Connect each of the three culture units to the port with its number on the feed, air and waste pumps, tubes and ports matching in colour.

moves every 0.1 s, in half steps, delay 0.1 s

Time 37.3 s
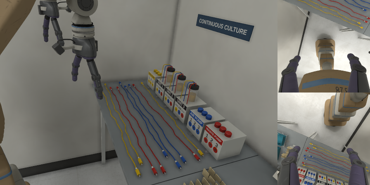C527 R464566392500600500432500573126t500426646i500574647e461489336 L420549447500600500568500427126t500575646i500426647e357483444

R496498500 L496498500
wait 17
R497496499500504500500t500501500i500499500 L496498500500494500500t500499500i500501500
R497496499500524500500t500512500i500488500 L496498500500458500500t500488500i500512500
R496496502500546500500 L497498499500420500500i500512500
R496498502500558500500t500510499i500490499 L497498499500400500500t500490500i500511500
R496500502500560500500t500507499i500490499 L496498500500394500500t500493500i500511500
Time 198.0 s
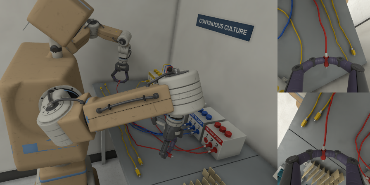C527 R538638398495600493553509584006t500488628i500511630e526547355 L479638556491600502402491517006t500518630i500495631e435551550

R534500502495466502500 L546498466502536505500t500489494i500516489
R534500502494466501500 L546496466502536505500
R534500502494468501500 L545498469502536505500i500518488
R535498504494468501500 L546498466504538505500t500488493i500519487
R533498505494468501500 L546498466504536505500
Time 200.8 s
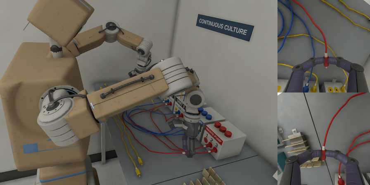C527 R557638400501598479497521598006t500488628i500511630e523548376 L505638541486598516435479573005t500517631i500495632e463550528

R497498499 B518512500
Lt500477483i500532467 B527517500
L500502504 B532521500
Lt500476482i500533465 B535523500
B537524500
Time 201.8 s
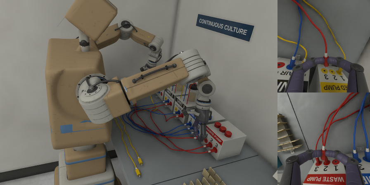C527 R575638425501598479497521598006t500488628i500510630e541548400 L523639566486598515435479573005t500517631i500495632e481549552

hold
Ri500468468
hold
hold
Lt500475480i500535462
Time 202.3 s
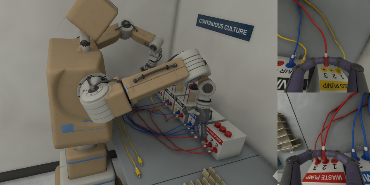C527 R575638425501598479497521598006t500488628i500510630e541548401 L523638566486598516434479573005t500516631i500495632e482550553

hold
hold
hold
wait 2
R499498498500494500500 L505496482500506500500
R502498499497488499500 L514496463503514501500
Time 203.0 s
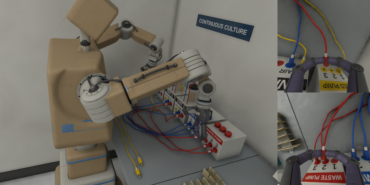C527 R575638425501598479497521598006t500488628i500510630e541548401 L523638566486598516435479573005t500516631i500495632e482550553

R504498500496480500500 L525498438503524503500
R505498502496474500500 L533498422506532504500
R505498502495468498500 L538496413506536504500
R505498502493468499500 L537496416505534502500
R505498502495476498500 L530498430503528503500
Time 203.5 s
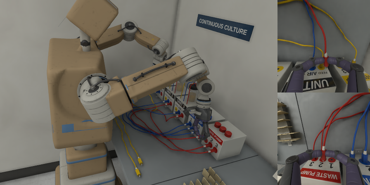C527 R577638426505597476479524595006t500488628i500510630e540548404 L530638551488597522452475584005t500516631i500495632e489550542

R503498503497482497500t500520486i500468467 L521498449503522501500
L511498471
R497496499
R497496499500500500500 L497498499500500500500
hold
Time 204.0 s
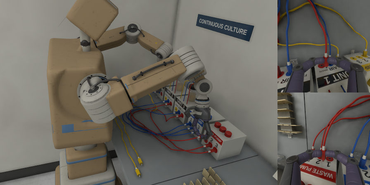C527 R578638427510596474467527590006t500488629i500510630e539547406 L536638540491596526466473590005t500516631i500495632e493550532

L496496500
R497498497
hold
hold
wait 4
L499510498
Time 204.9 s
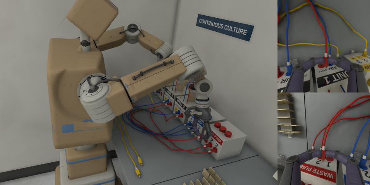C527 R578638427510596474467527590005t500488629i500510630e539547406 L536638540490596526466472590005t500516631i500495632e493550532

L504522498
L507536497
L509542496
L513536499
L517520503
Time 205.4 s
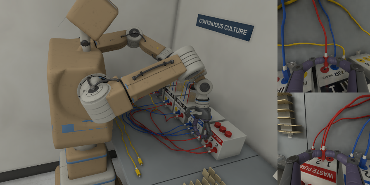C527 R578638427510596474467527590005t500488629i500510630e539547406 L538646540490596526466472590005t500516631i500495632e495556530

L518508505
L515500504
L511496506
L511498504
L511498504
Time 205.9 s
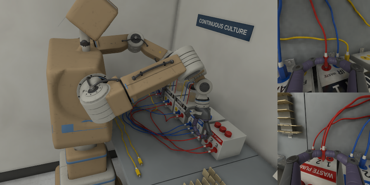C527 R578638426510596474467527590005t500488629i500510630e539547406 L542648541490596526466472590005t500516631i500495632e498561525

L513496505
L514496507
L514498507
L511498504
L513498505
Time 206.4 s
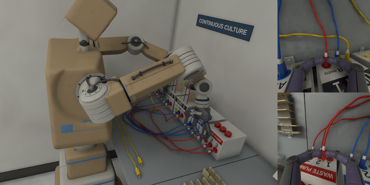C527 R578638426510596474467527590005t500488629i500510630e539548406 L543648541490596526466472590005t500517631i500495632e499564522

Rt500519487i500468466 L514498507
hold
L514498507
hold
hold
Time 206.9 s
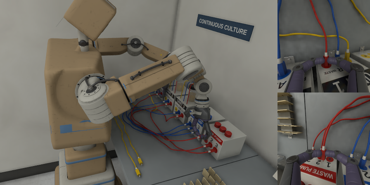C527 R578638426510596474467527590005t500488629i500510630e539548406 L544648541489596526466472590005t500517631i500495632e499565520

hold
L501498502
L493498499
L490498498
hold
hold
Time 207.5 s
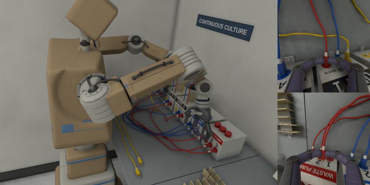C527 R579639427509596474467527590005t500488629i500510630e539548406 L544648541491596526466472590005t500517631i500495632e498562524

hold
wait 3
Lt500480486i500529474
Lt500493496i500512493
Lt500501500i500499500
Lt500503500i500497500
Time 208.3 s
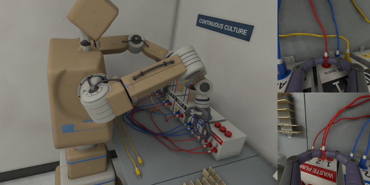C527 R578638426510596474467527590005t500488629i500510630e539547405 L544648541491596526466472590005t500517631i500495632e498562524

Lt500505500i500495500
Lt500511501i500482499
Li500485499
Lt500501499i500491499
Lt500494498
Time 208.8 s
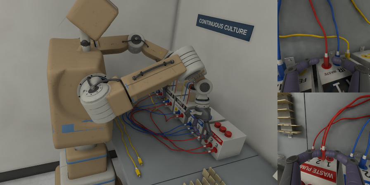C527 R578638427510596474467527590005t500488629i500510630e539547406 L543648541490596526466472590031t500528632i500480631e498562524

Lt500493499
L495494498
L495478494
L492462488500498500500
L486452489499490498500
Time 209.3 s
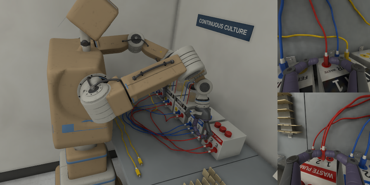C527 R578638427510596474467527590005t500488629i500510630e539547406 L543646540491596526466473590025t500521630i500480631e498561524

L478454495497478499500
L471470504495468498500
R497498497 L465486509492462497500e488482532
L464496512494462496500e484480538
L465494514494462496500e483480536
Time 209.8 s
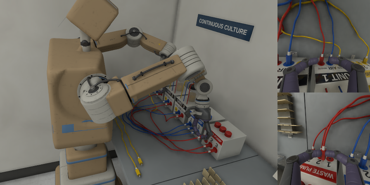C527 R578639426510596474467527590005t500488629i500510630e539547405 L538639540487597520446477581025t500521630i500480631e495554529

L466494513494462496500
L470496516494460496500
L472496515496460495500
L473496514496462495500e481494535
R498496496 L473494514495462494500e479492536
